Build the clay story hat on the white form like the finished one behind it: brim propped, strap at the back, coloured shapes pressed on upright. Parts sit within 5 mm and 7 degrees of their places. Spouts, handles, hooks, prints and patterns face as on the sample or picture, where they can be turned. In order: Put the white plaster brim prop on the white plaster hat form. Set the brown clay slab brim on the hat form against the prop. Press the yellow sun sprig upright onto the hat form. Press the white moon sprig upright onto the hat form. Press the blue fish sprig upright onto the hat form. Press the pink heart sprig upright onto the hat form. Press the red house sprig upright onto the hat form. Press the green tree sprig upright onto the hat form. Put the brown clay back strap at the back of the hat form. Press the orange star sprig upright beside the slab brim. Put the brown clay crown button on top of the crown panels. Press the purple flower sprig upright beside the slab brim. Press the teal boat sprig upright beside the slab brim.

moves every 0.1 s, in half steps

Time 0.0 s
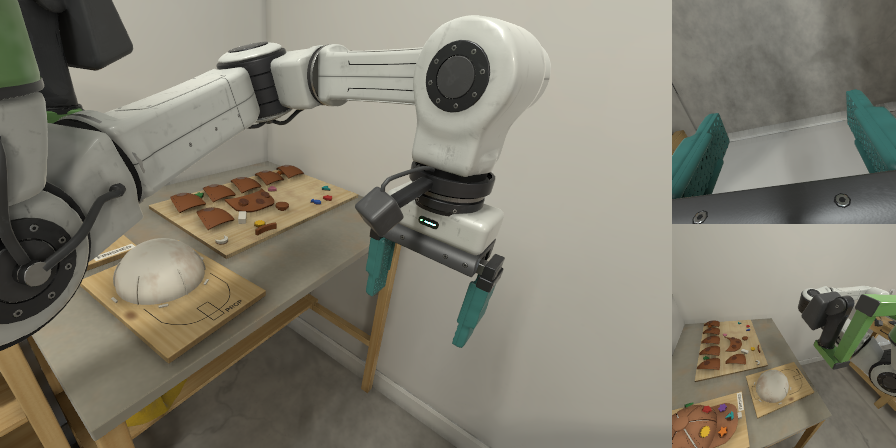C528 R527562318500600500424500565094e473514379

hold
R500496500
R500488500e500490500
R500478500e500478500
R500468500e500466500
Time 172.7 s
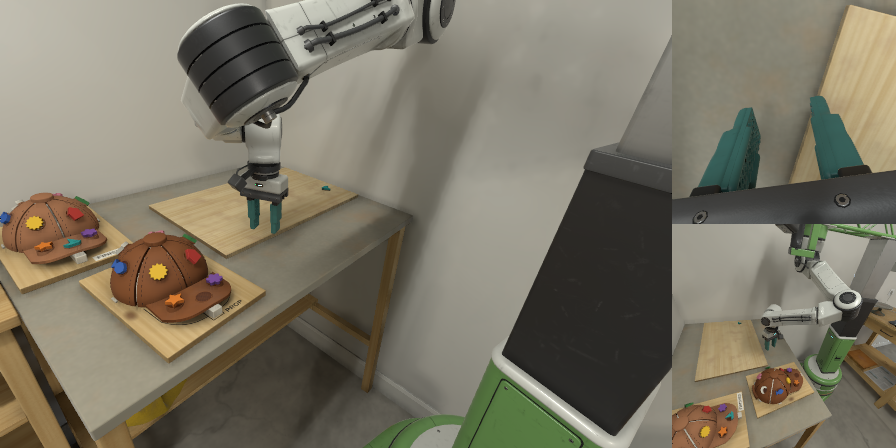C528 R467598424500600500404500528042e474509347

R536496601500512500500
R536496601500512500500
R538498602500514500500
R538500602500514500500
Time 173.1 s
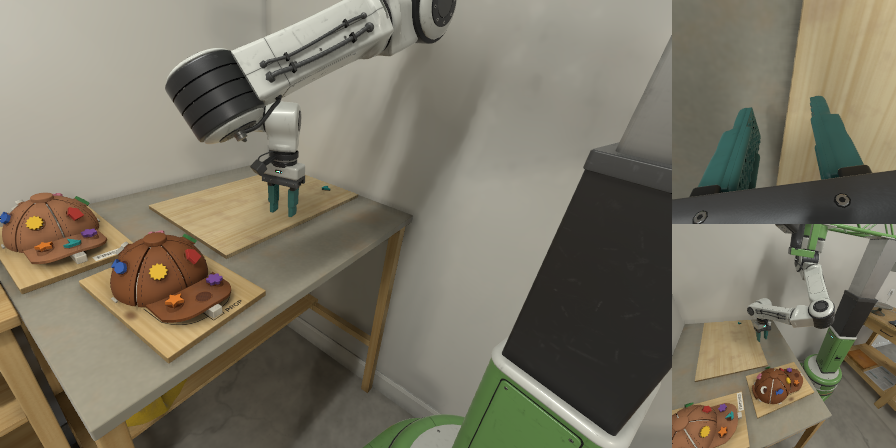C528 R475598445500600500407500537042e462519366

R538500602500512500500
R536498601500512500500
R536498601500514500500
R535498602500514500500
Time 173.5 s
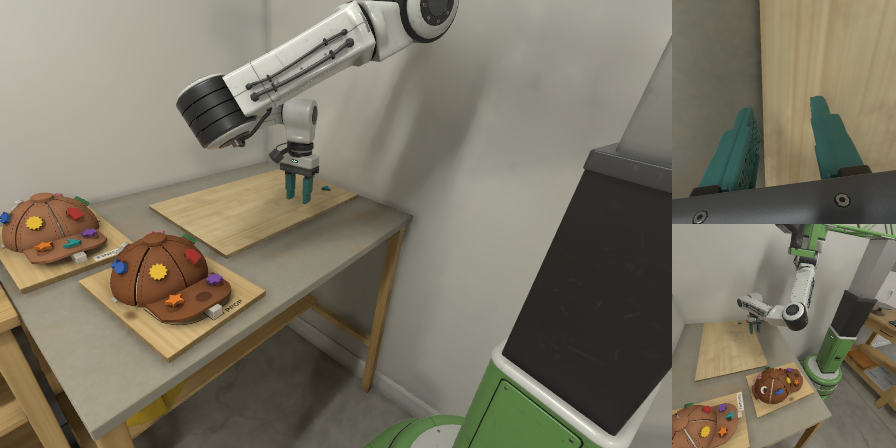C528 R483597467500600499411500545042e455528390

R538500602501512502500
R538500602501512502500
R536500601502514499500
R535500602502514499500
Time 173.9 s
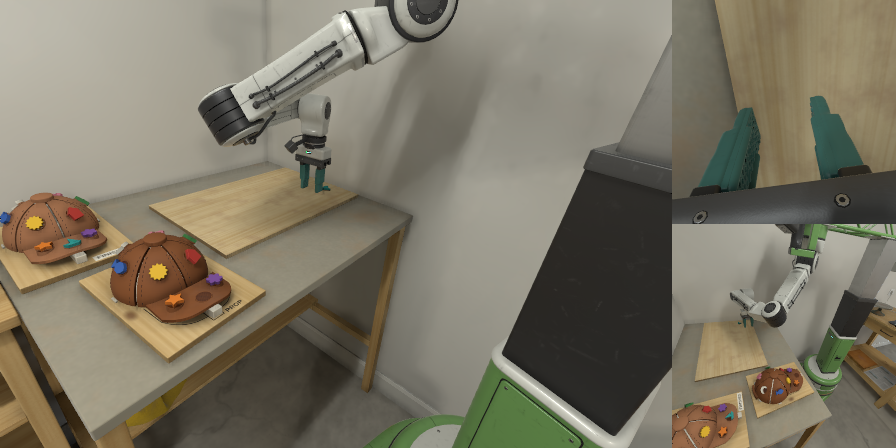C528 R490597486500600499415500552042e454533415

R538500602503512501500
R538500602501510502500
R535498595500508500500
R530498584500506500500
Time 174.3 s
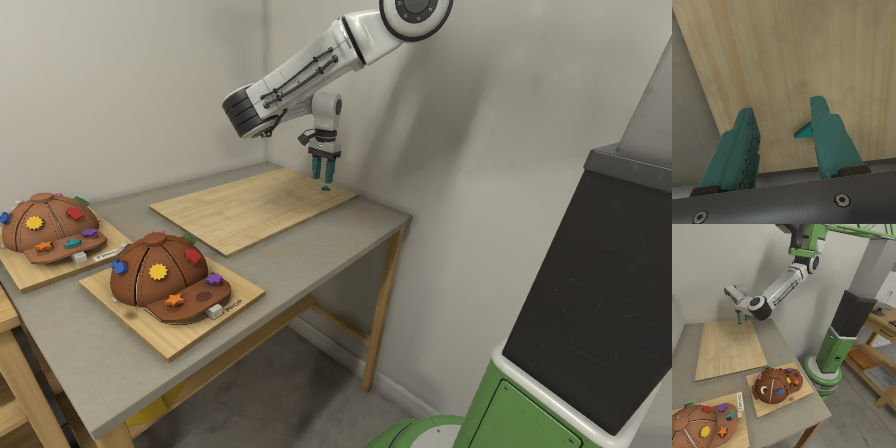C528 R498598509500600499420501560042e458535438

R522500565
R515500543503502501500e512492540
R508498523
hold
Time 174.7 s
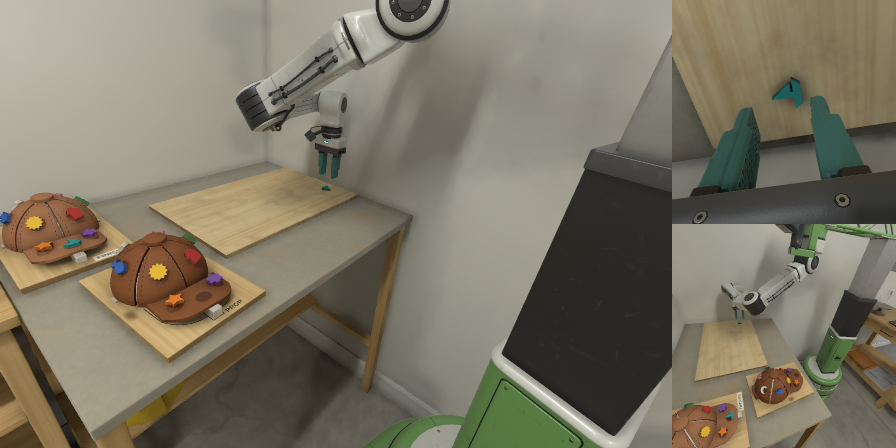C528 R502597519500600500421500562042e461533448

hold
hold
hold
R497514499
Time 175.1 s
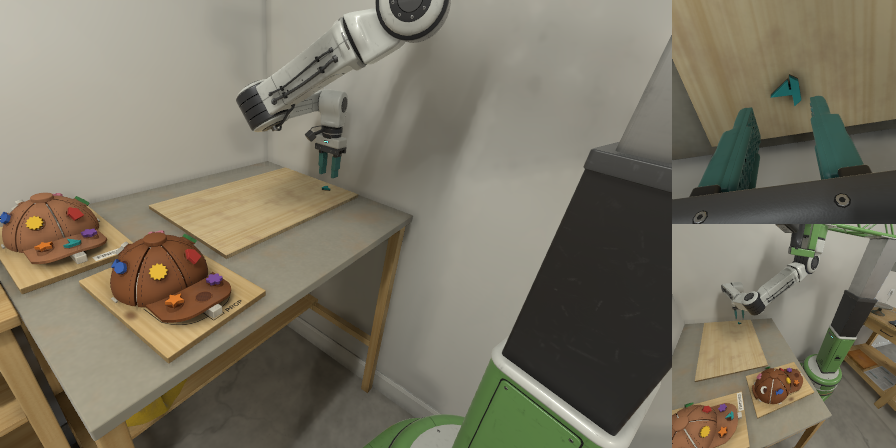C528 R502598520500600500421500561042e461533448

R497528499
R499542498
R500550500
R500546500
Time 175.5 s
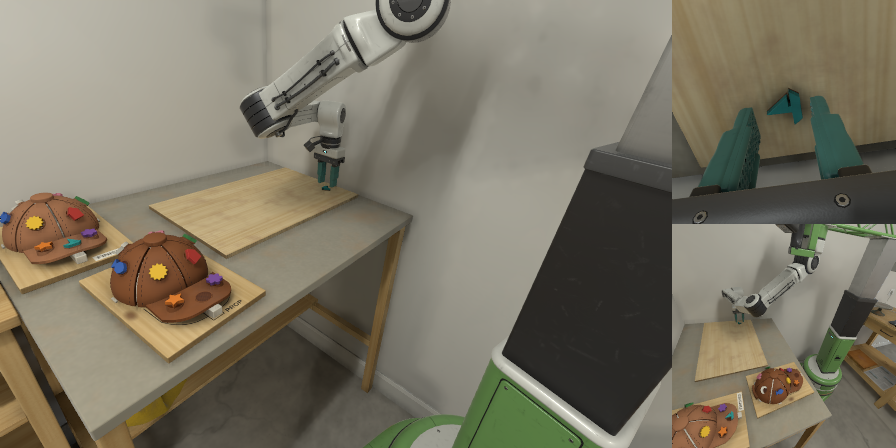C528 R501607520500600500421500561042e464537447

R502534499
R500516500
hold
R500500500
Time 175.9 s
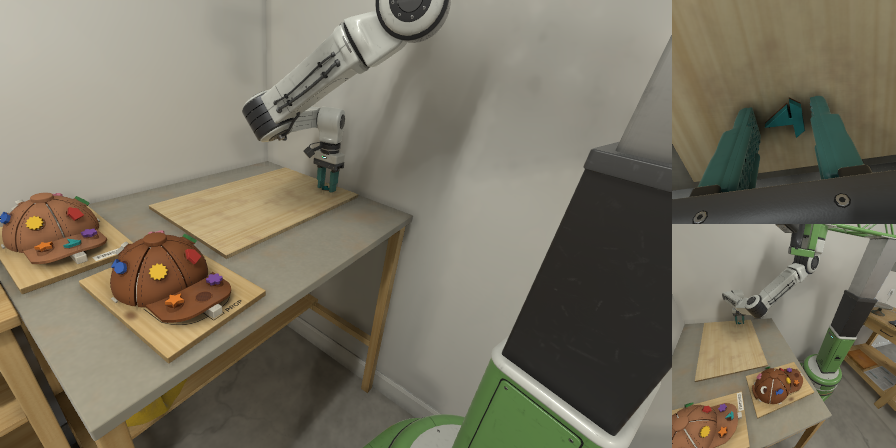C528 R501610520500600500421500561042e465538446

R500500500500502500460
R500500500500502500460
R500498500500500500460
hold
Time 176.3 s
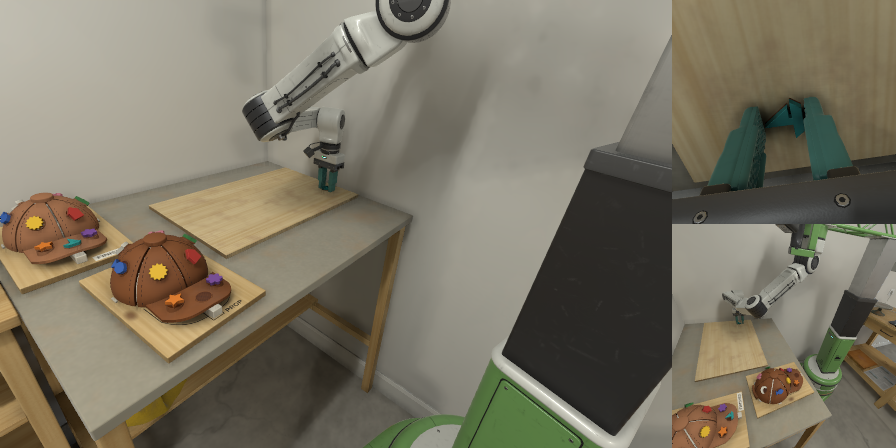C528 R501610520500600500421500562030e465538447

R500498500500500500467
hold
hold
R502500499
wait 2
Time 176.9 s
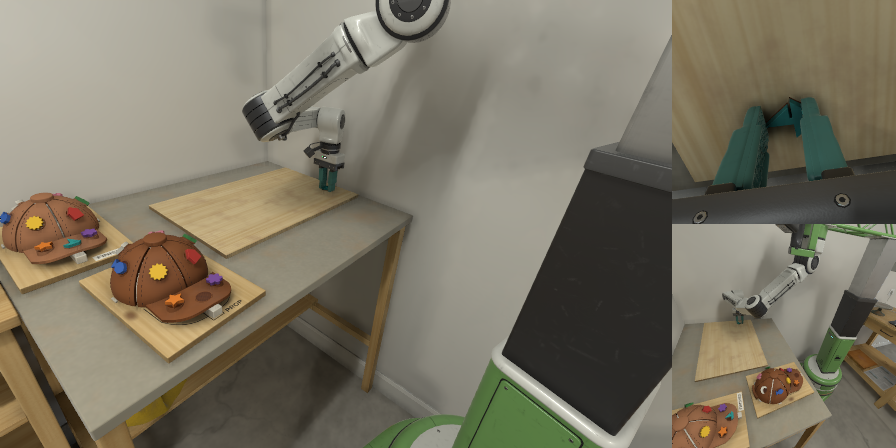C528 R502610520500600500422500562028e465538447

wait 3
R496496491
R492494477500498500500
R483488453500492500500
R479484432500484500500e474498433
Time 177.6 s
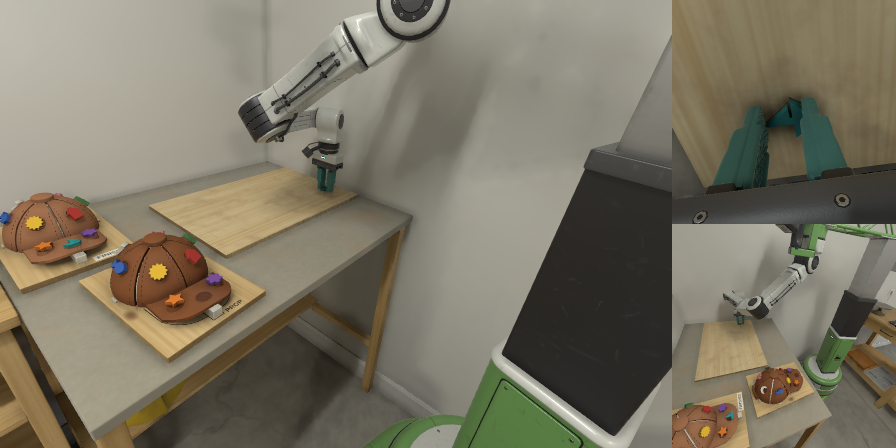C528 R500609516500600500421500561028e463539441

R471480414500468500500
R467480401499452498500
R466480395499440498500
R466480395498436501500
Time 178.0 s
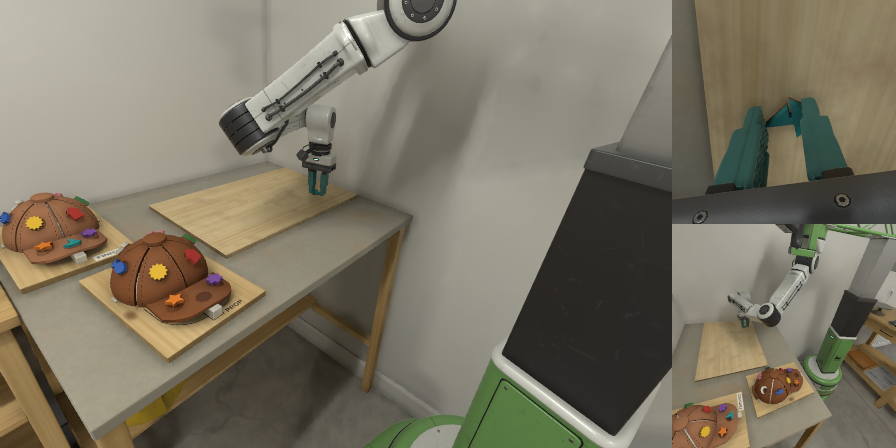C528 R493605495500600501405500532028e459540419

R466480395498434501500
R464482396497432499500
R463482395499432498500
R463482395499432498500
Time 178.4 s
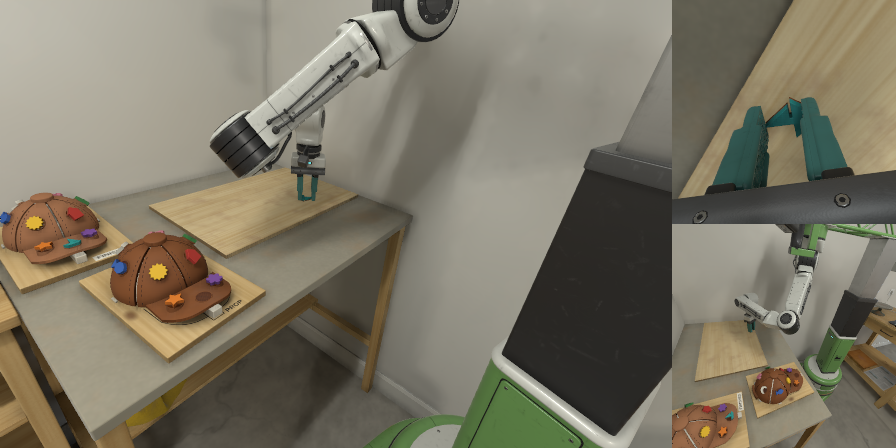C528 R486601473500600501401500485028e464542393

R465482394498432501500
R466484395497432499500
R464484396499434498500
R464484396500434500500
